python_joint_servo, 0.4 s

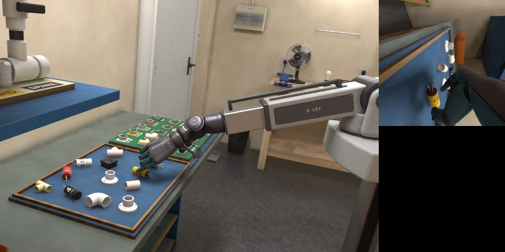R joints -1 72 115 49 -27 -119, 780 66 847, 67 -26 -70, 36 93 0, 21, tips 15 19 122, 15 75 123, 6 36 86, -8 32 78, -18 32 70. Torso joints 678. Base. Camera 622 1097 1337, 1 -95 -30, -99 -5 11
arm.servo_j([-0.016, 1.261, 0.115, 0.852, -0.474, -2.075])
arm.gripper.move(0.021)
arm.move_thumb(0.015, 0.019, 0.122)
arm.move_index(0.015, 0.075, 0.123)
arm.move_middle(0.006, 0.036, 0.086)
arm.move_ring(-0.008, 0.032, 0.078)
arm.move_little(-0.018, 0.032, 0.070)
torso.move(0.678)
base.move(0.000, 0.000, 0.000)

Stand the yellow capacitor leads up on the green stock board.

arm.servo_j([-0.011, 1.233, 0.120, 0.920, -0.466, -2.148])
arm.gripper.move(0.023)
arm.move_thumb(0.015, 0.016, 0.122)
arm.move_index(0.015, 0.076, 0.123)
arm.move_middle(0.006, 0.036, 0.087)
arm.move_ring(-0.008, 0.031, 0.078)
arm.move_little(-0.018, 0.033, 0.070)
